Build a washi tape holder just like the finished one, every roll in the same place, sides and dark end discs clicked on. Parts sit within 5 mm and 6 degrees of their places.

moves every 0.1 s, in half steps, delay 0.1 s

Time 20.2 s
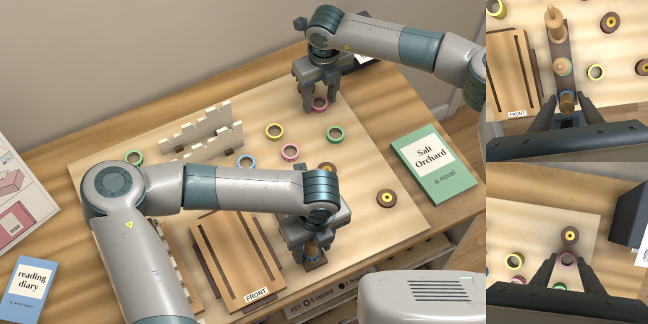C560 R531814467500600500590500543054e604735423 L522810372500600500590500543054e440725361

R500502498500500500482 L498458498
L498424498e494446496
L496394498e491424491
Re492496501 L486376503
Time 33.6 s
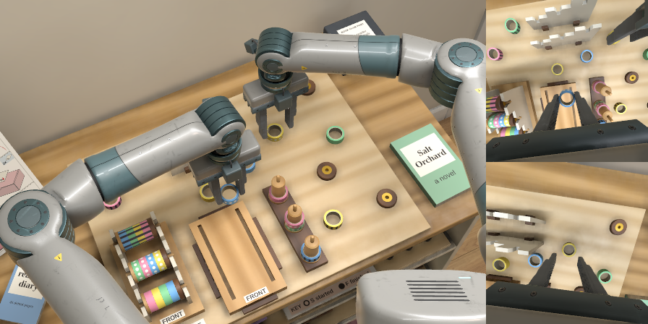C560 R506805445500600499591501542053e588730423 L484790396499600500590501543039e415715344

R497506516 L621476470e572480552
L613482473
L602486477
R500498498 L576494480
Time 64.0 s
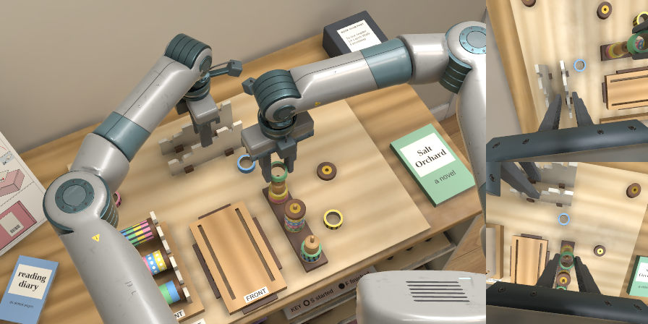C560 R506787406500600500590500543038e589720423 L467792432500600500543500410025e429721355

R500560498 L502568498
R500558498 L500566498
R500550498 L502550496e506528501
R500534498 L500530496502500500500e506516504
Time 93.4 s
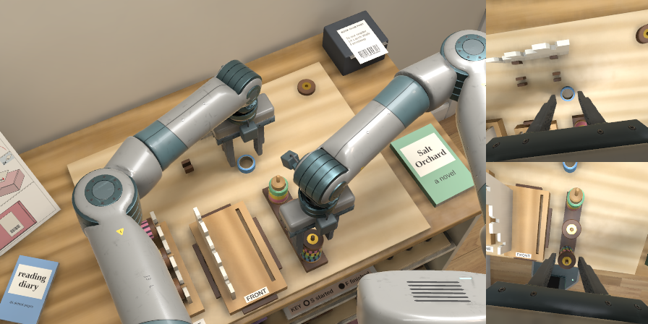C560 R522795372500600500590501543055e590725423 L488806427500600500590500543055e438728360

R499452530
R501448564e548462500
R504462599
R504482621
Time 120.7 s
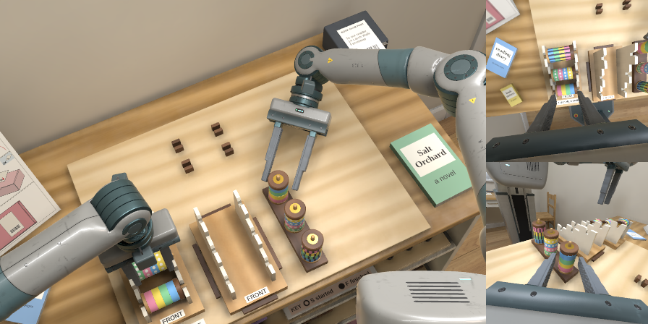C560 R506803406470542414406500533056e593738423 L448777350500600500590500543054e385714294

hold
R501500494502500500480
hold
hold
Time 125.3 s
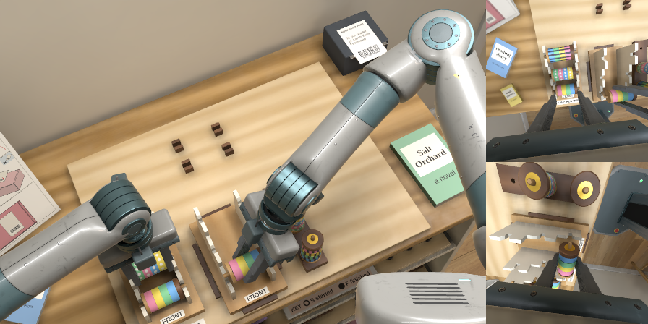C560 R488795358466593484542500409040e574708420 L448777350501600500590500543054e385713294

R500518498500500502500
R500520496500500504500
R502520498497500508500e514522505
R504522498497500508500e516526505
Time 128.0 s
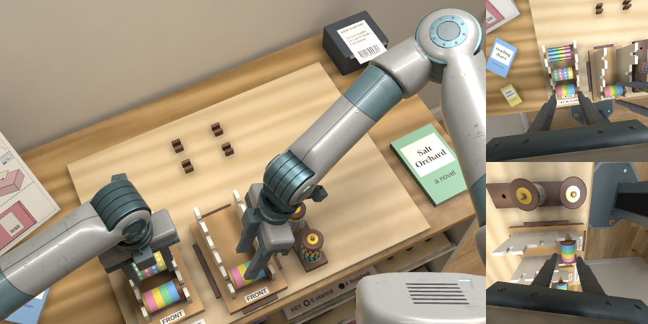C560 R490793361471593479522486404048e577708421 L448777350501600500590500543054e385713294

R537456557464566451504
R541464562464568451500
R541470564464566449503
R541476564464566449500
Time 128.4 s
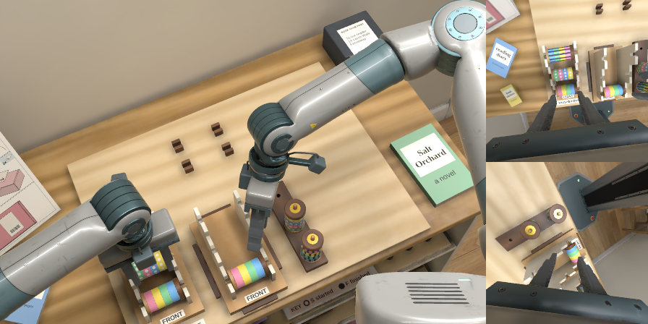C560 R496785372489594467474465410055e582704421 L448777351501600500590500543054e385713294

R541482564462564449500
R541488564462564449500
R541494564462562449505
R541502562460562448500
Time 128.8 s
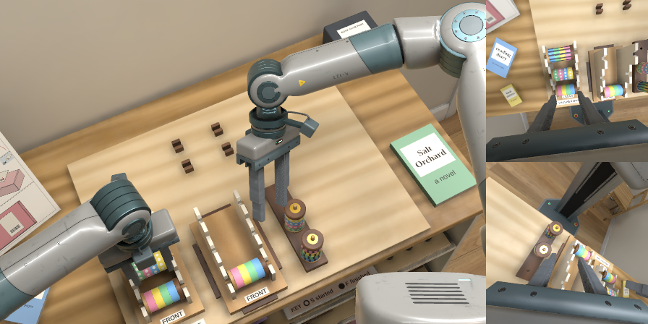C560 R503782384501585447430463439060e586706422 L448777351501600500590500543054e385713294

R541510558458562450500
R542522550456560450500e507552507
R539536541456558450500
R534548525458554454500
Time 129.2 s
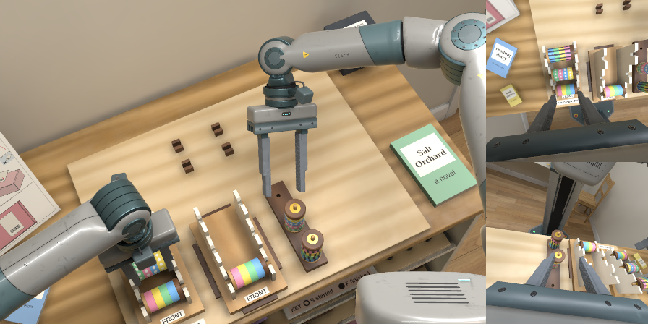C560 R510784394501567426404479480060e589714423 L448777351500600500590500543054e385713294

R527554508461546461500
R520550496474530474500
R515542489
R509528489
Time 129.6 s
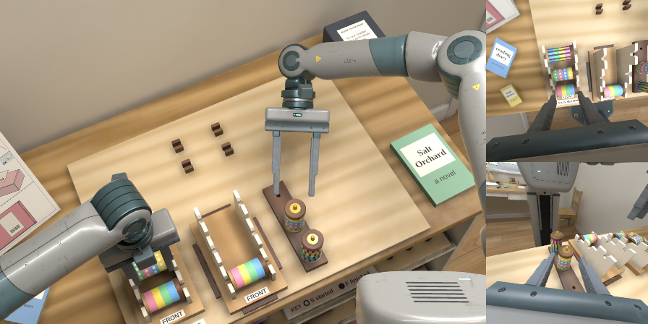C560 R514794396493550414400500508060e591725423 L448777351500600500590500543054e385713294

R505518490
hold
hold
hold
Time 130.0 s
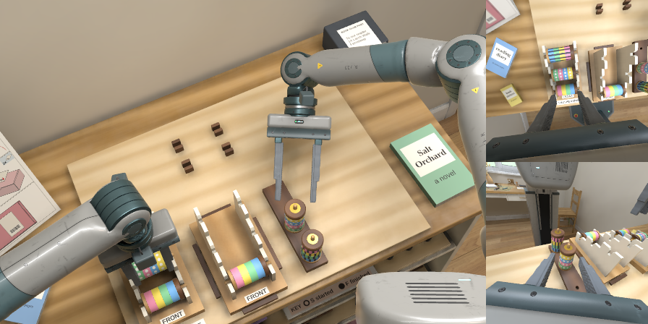C560 R515797395493550414400500508060e592728423 L448777350500600500590500543054e385713294

R502498498
hold
R502500496500500500497
R501512486
R500526472
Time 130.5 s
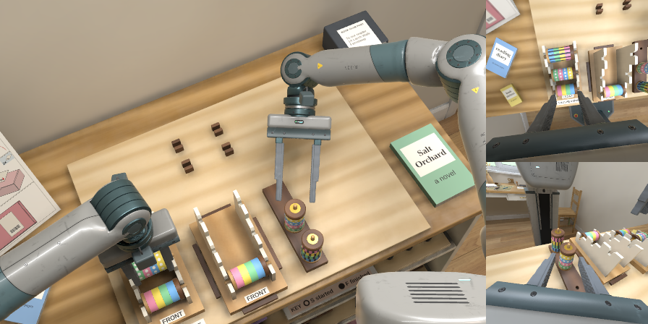C560 R515797395493550414400500508057e592728423 L448777351500600500590500543054e385713294

R499536460
R498536454
R499526462
R500516474
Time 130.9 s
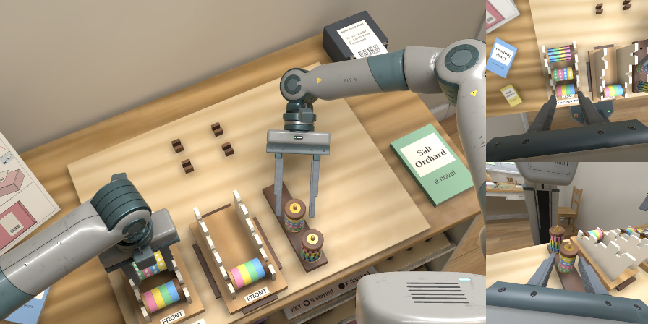C560 R514803388493550414400500508057e592731423 L448777351501600500590500543054e385713294

hold
R502502496500500500479
hold
hold
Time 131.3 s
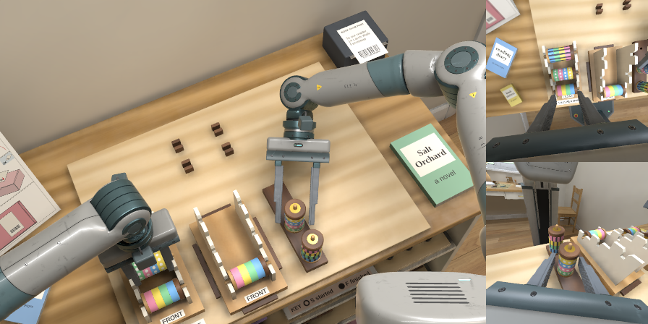C560 R514805386493550414400500508043e592732423 L448777351500600500590500543054e385713294

R500498498
hold
R500498498500500500495
R502496498
R502482498
R502466498502498502500
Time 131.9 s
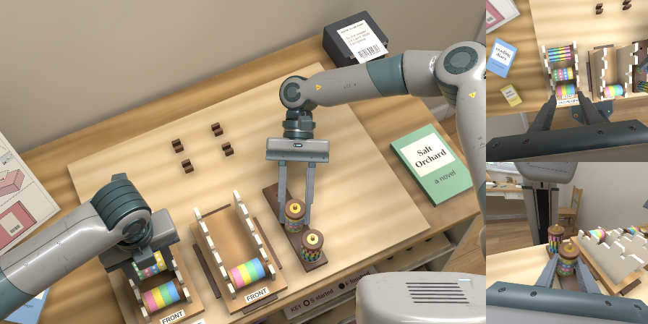C560 R514805386493550414400500508040e592732423 L448777351501600500590500543054e385713294

R502454500513488515500
R500450500526476528500
R496448500537464541500e506432501
R488450497544454550500
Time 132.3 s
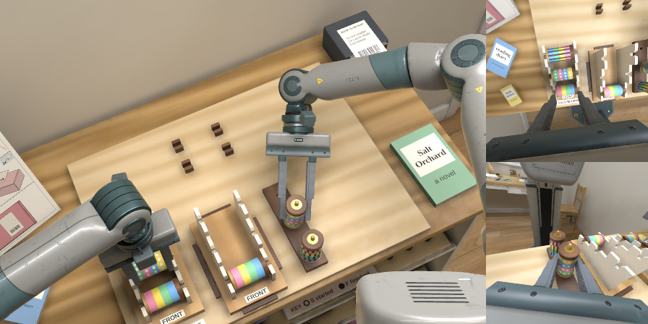C560 R514798386495555417400492501040e594727424 L448777351501600500590500543054e385713294

R481452492546448554500
R475454490546446554500
R469458487544444554500
R465460487542444554500
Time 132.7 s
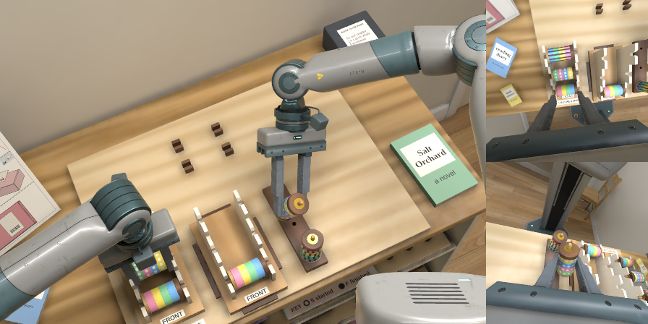C560 R511790385496575434412466466040e595714423 L448777350501600500590500543054e385713294

R459464484540442554500
R457468482540440554500
R454474478540440554500
R450478476538440551500
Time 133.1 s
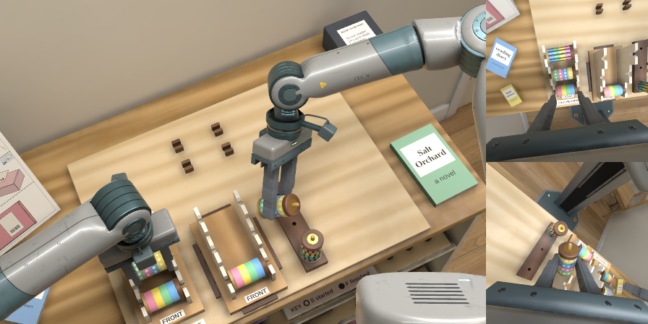C560 R504784383489588453446455429040e594707422 L448777351501600500590500543054e385713294

R448486473538440551500e482488496
R446492473538438549500e480494498
R446502471540438550500e482506500
R446510471540438550500
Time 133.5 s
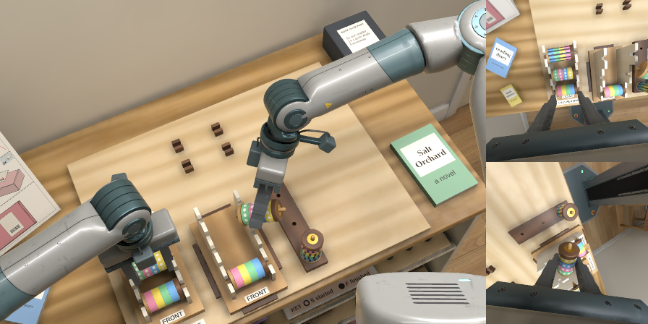C560 R494781379476592469491466407040e592705422 L448777351501600500590500543054e385713294

R452518474538438543500
R462524479535444533500
R471528484526460520500
R479528486
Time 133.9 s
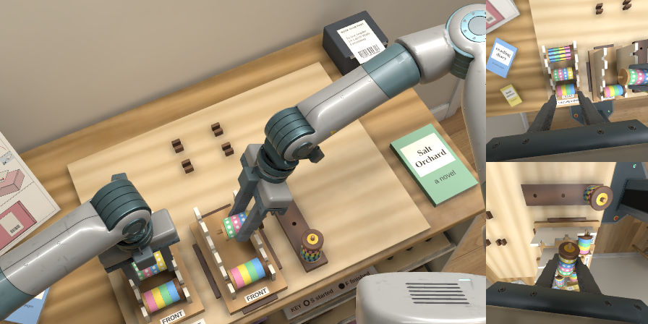C560 R485784374461590478534492406040e588708422 L448777351501600500590500543054e385713294

R487522489506494504500
R495514494
hold
R502500498
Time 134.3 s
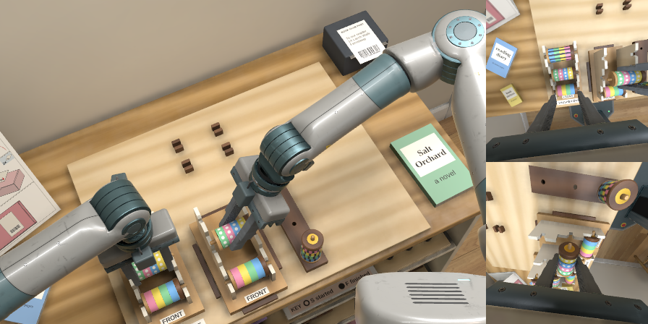C560 R482789372459589480543500410040e584711422 L448778351501600500590500543054e385713294

hold
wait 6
R500498498
R498500498
R498506498
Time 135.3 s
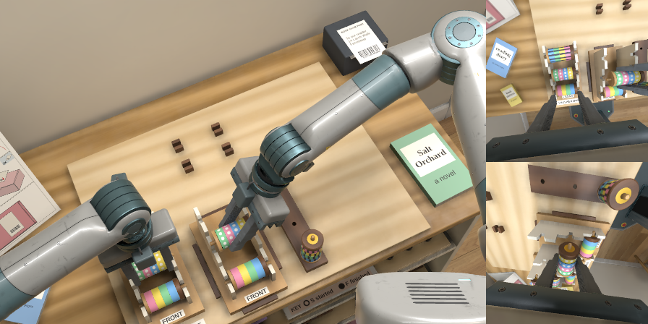C560 R481789372459589481542500409040e584712422 L448777351501600500590500543054e385713294

R500514498
R502518498500498502500
R502520496498498504500
R504522498497500506500
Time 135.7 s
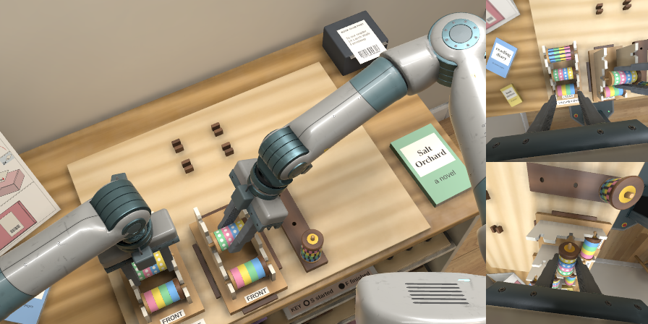C560 R481791372459589480543500410040e583713422 L448777350501600500590500543054e385713294

R504522498497500506500
R504524498497500506500e512526503
R502524498e508522503
R502522500e500518500
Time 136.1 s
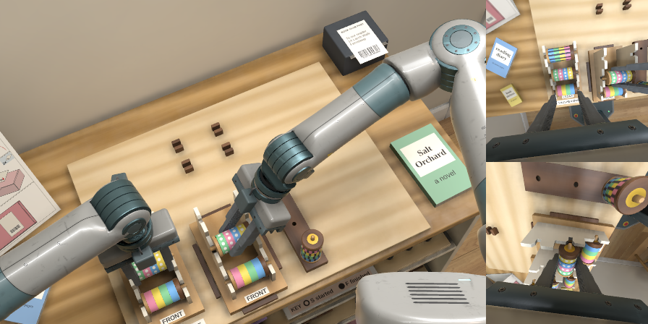C560 R481796372456587479543500410040e585718423 L448777351501600500590500543054e385713294

R502518500e498516500
R502512498e496508500
R502506498
R502504498
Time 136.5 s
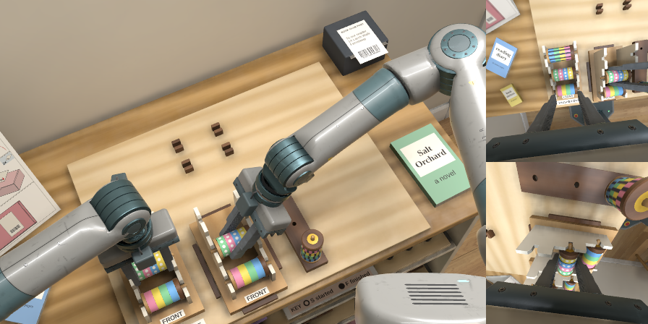C560 R481800372455587478543500410040e585720423 L448777351501600500590500543054e385713294

hold
hold
hold
R502496498500500500510
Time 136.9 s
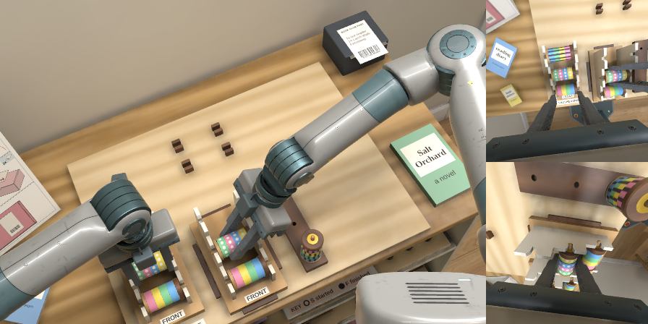C560 R481800372455587478543500410040e585721423 L448778350501600500590500543054e385713294

R502496498500500500508
hold
hold
hold
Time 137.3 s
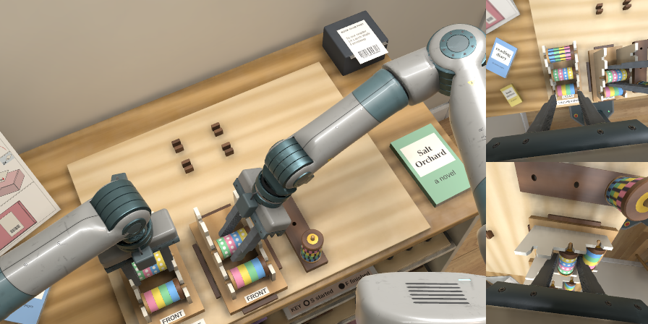C560 R481800372455587478543500410048e585721423 L448777351501600500590500543054e385713294

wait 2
R504484498
R504466500500502500500
R506440503493512489500
R512426505486522479500
R521424514477538462500
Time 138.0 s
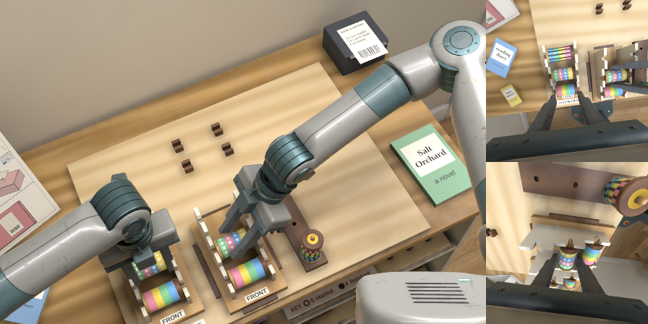C560 R481795372456587478541498409048e585717423 L448777351501600500590500543054e385713294

R534432523472548451503
R547444532467554443500
R559454537467554441504
R567468540467554439500e491470493
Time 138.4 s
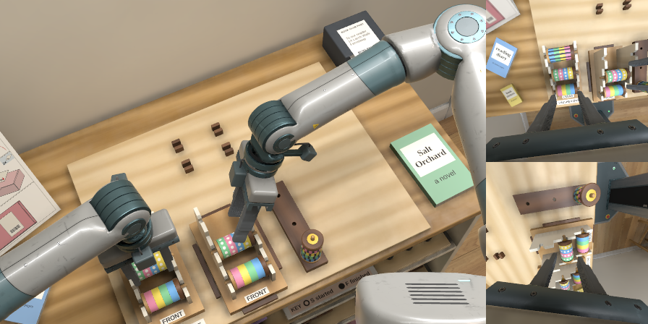C560 R486783376474593473511475404051e583706421 L448777350501600500590500543054e385713294

R573480540469554437503e490480495
R575494535471554435500
R578506529474552434503
R577522517474550432500
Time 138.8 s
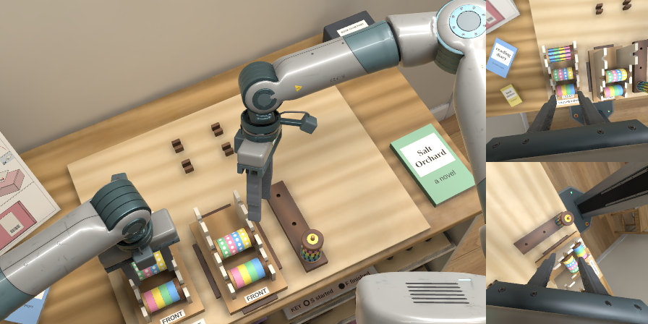C560 R498779384499591459467461414056e582702421 L448777350501600500590500543054e385713294

R574534504474548430500
R567544488476544428500
R560548477476542428500
R549548468478538430500
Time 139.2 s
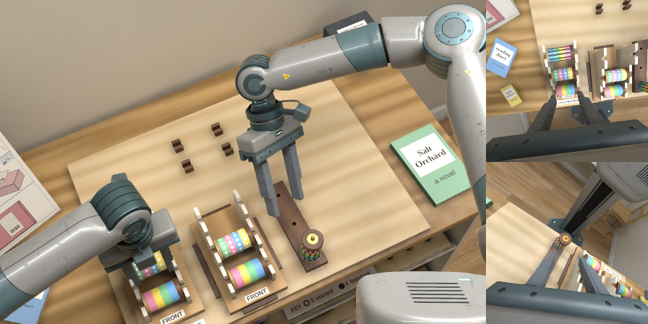C560 R511784385521578441428472437059e579707421 L448778351500600500590500543054e385713294

R539546465479534436500
R529540468486522457500
R520534472
R514522481
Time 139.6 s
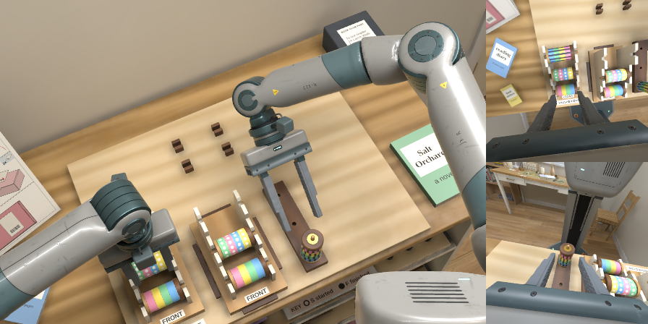C560 R518793380534558426410498456059e573717421 L448778351501600500590500543054e385713294

R509514487
hold
hold
hold
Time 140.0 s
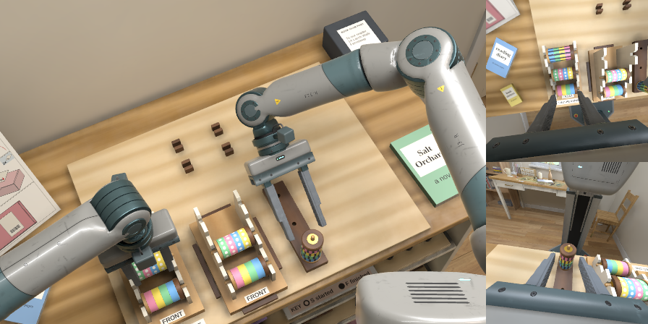C560 R520796377535557426410500457059e573720421 L448777350501600500590500543054e385713294

R507514489502500500497e490506499
R512530477e494512499
R517540465
R519540462
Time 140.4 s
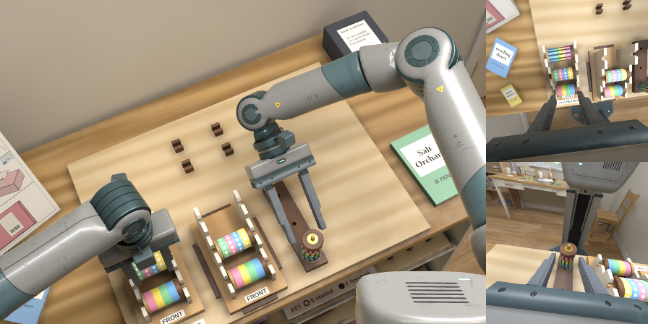C560 R521799376535557426410500457056e573720421 L448777351501600500590500543054e385713294

R517530469
R512520479500500500500
R507506489
R504502494500500500480
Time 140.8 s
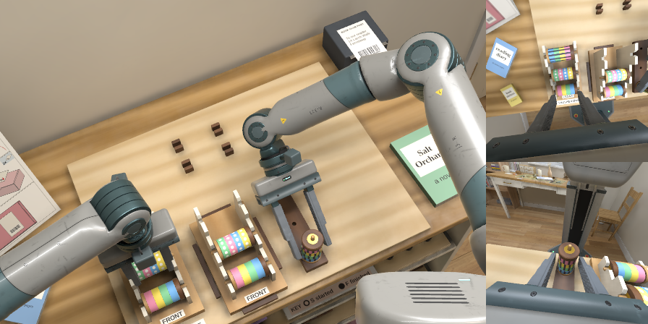C560 R523805370535557426410500457056e574723421 L448777351501600500590500543054e385713294

hold
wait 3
R502498500500500500496
R502496500
R502482498
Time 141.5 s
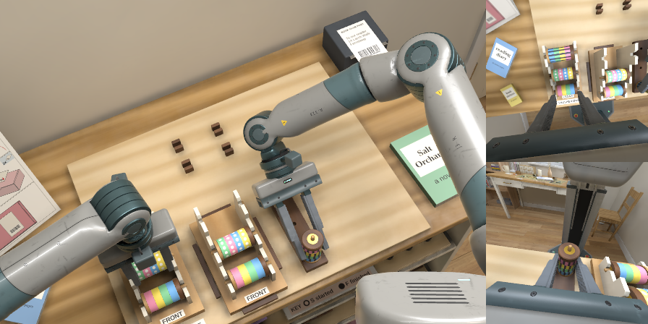C560 R524805370535557426410500457039e574723421 L448777350501600500590500543054e385713294

R500466498502498504500
R498452500506492521500
R492444503509484541500
R479440508513476561500
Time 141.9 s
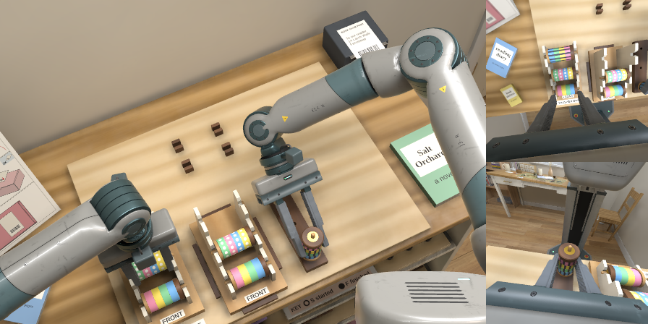C560 R523801370534560427410497456039e575720422 L448778351501600500590500543054e385713294

R469440513518470572500
R454446518520464576500
R444452521522460576500
R434460522524458574500e530476499
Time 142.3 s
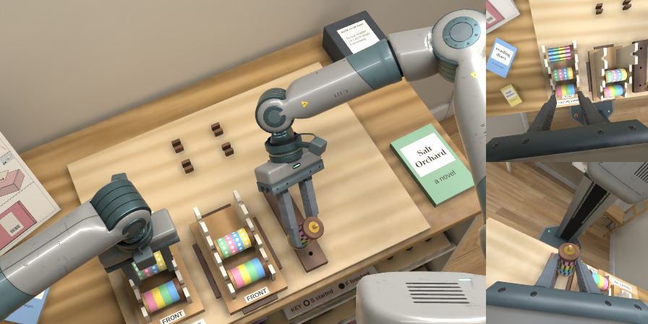C560 R518790372518577439427469439039e586710422 L448777350501600500590500543054e385713294

R430466524526456572500
R426472524528454571500
R424476526530452569500
R422480525532452567500
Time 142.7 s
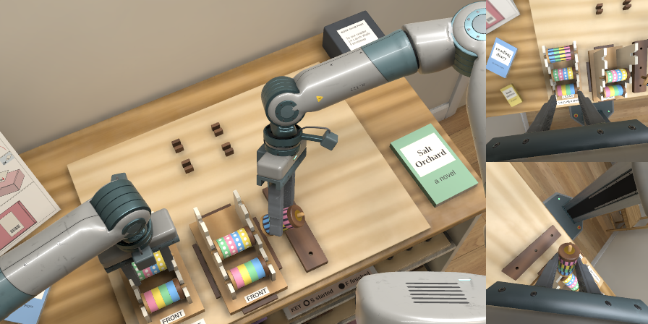C560 R505784376494589454466455418039e591707422 L448777350501600500590500543054e385713294

R422484525535452565500
R420488525537450563500
R420490525539450562500e508528505
R426494524542450554500e498526504
